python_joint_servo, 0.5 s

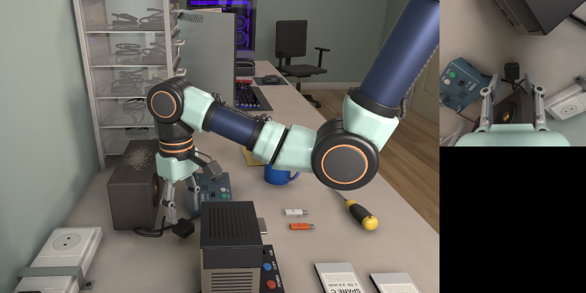R joints -64 11 97 1 -111 -159, 169 360 79, -3 -3 -100, -69 73 0, 47. Torso joints 287. Base. Camera -413 362 477, 91 -13 -40, -14 -99 0
arm.servo_j([-1.124, 0.200, 1.698, 0.012, -1.932, -2.769])
arm.gripper.move(0.047)
torso.move(0.287)
base.move(0.000, 0.000, 0.000)

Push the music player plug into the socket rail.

arm.servo_j([-1.118, 0.183, 1.626, 0.012, -1.843, -2.776])
